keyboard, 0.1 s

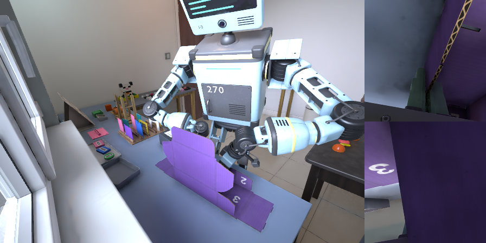R -40 504 616, -54 55 -64, 75 -2 -66, 2. L 140 507 582, -31 90 29, -67 1 -74, 3. Base. Camera 552, -3 41 91, 100 7 0

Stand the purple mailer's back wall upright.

R> x2 L> x2
